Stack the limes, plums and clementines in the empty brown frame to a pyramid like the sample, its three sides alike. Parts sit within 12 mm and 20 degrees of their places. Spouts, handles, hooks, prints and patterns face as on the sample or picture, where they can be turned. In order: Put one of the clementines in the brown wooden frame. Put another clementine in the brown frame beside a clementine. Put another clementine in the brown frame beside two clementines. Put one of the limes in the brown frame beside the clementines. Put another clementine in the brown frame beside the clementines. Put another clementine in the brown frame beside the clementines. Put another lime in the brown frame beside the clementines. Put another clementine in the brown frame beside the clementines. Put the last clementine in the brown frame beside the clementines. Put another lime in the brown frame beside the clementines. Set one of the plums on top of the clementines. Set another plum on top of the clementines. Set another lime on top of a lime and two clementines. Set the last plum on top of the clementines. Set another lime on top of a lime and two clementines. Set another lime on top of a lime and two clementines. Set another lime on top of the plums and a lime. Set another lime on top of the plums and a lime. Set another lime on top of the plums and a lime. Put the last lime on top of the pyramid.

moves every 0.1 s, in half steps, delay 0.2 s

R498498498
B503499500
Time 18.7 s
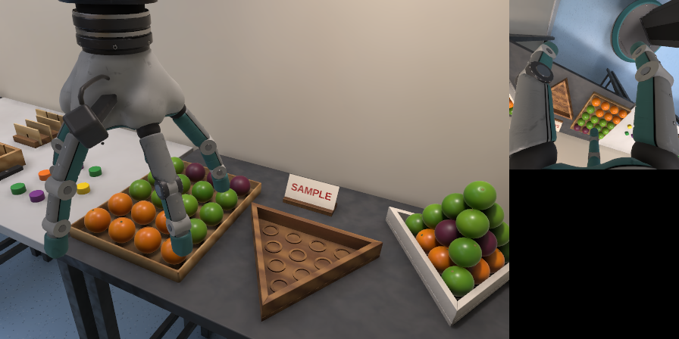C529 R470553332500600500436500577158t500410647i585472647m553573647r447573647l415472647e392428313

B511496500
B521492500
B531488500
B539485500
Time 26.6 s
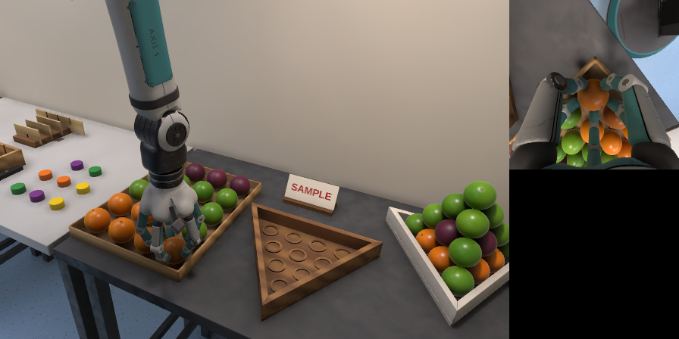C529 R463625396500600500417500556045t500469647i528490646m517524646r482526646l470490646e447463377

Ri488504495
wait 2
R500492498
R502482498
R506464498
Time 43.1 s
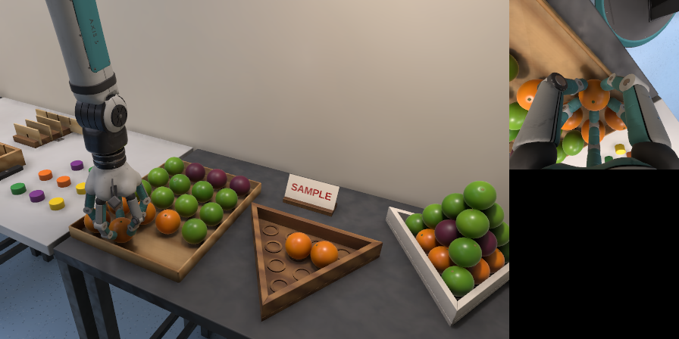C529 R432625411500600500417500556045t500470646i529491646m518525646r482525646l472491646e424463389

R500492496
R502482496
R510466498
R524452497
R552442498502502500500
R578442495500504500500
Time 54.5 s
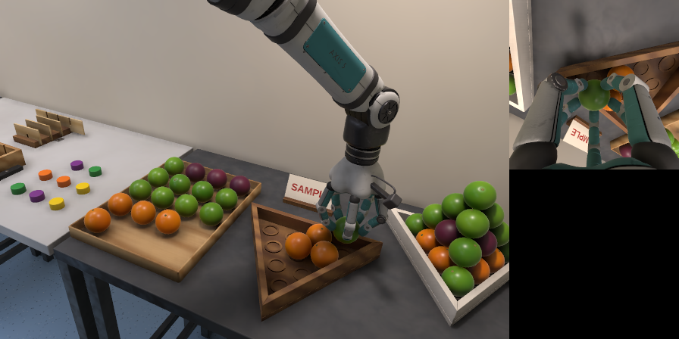C529 R549614403500600500416500554045t500470646i529491647m518525646r482524646l471490646e475495361

R498532498
R496534498
R498526498t500508497i489504496m494490496r506490496l511503496
R498516498t500503499i496501499m498497499r502497499l504501499
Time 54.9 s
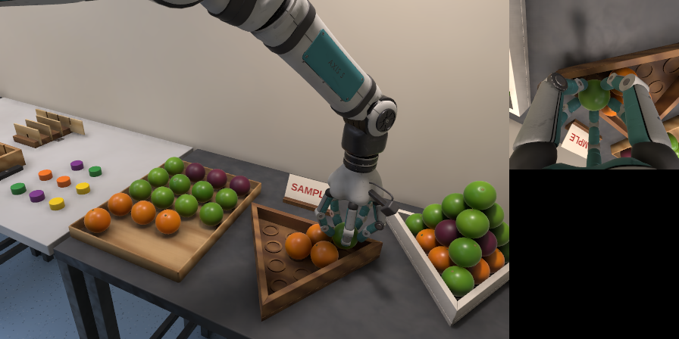C529 R549619403500600500416500554045t500470646i529491647m518525646r482524646l471490646e475499361

R498510498t500499500i501500500m500501500r500501500l499500500
hold
Rm500501500r500501500
Rt500500499i500500499m500501500r499500500l500500499
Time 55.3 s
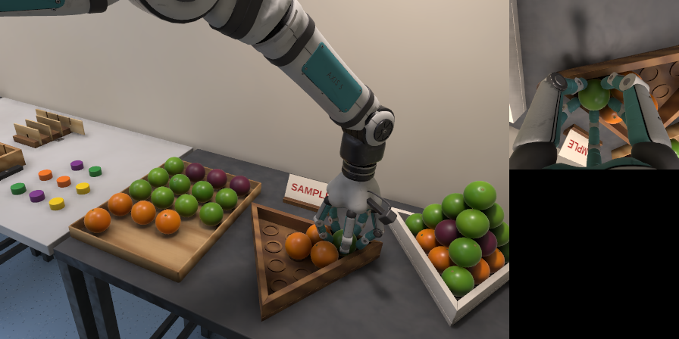C529 R549622402500600500416500554048t500468647i531490647m519526646r481526647l469490647e476502361

Rt500498500i502500500m501502500r498502500l498499500
Rt500498500i502500500m502503500l498499500
Rr499501500
hold
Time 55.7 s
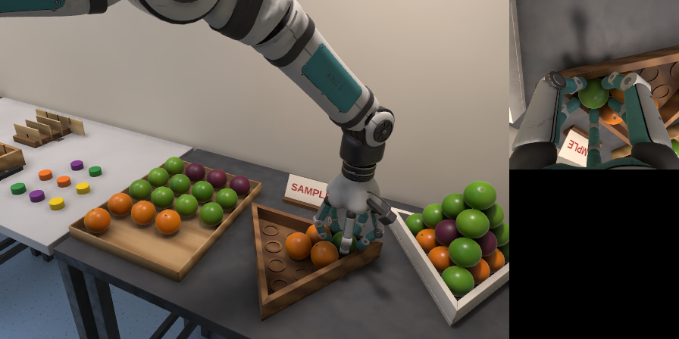C529 R549622403500600500416500554051t500467647i532490647m520527646r480527647l468489646e476501361

R496498500m501503500
hold
Rl501500500
hold
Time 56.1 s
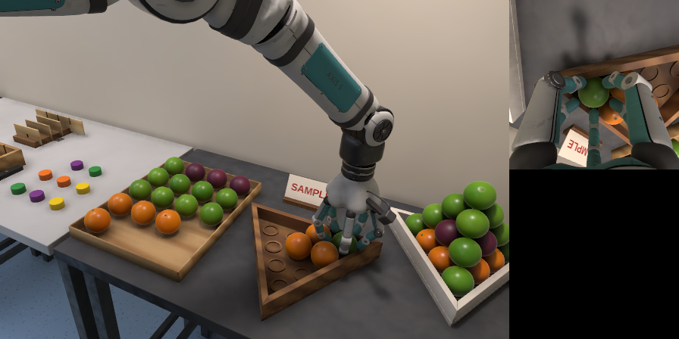C529 R549622403500600500416500554053t500466647i533490647m521528645r479528647l467489646e475501362

Rm500503501
hold
hold
R500486498m499502501
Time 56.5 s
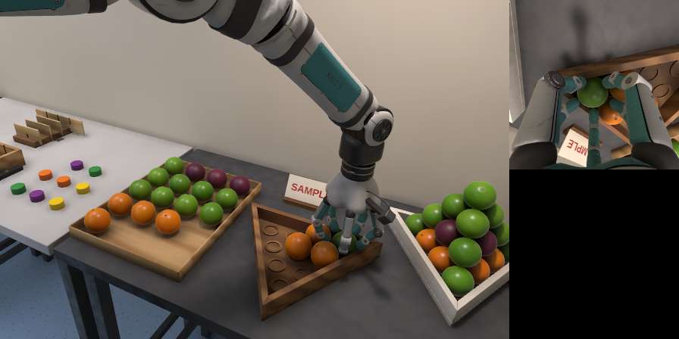C529 R549622403500600500416500554053t500466647i533490647m522529646r479528647l468489646e475501362

R496472498t500499500i501499500m500503501r500501500l499500500
R482458501l498500500
R460454505t500498500i502499500m501500500r499501500
R430462513m500498500r499501500
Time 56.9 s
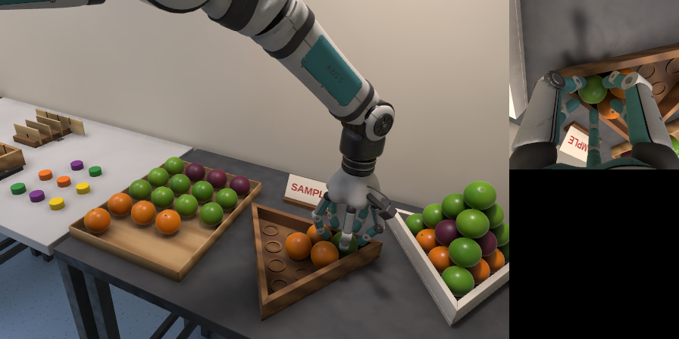C529 R548618403500600500416500554055t500465647i533489647m521531647r479528647l467489646e475496362

R407474515l499500500
R393484518
R391488518
R389492518500502502500
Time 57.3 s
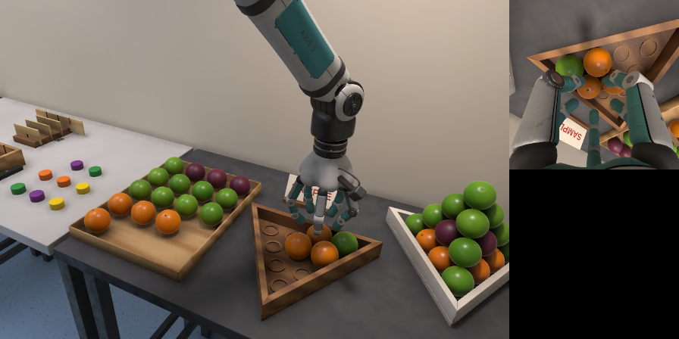C529 R530612406501600500416500554056t500464647i535489647m521529647r479529647l466489646e467479365

R391494518l499500500
R391496518
R391496520
R391496518
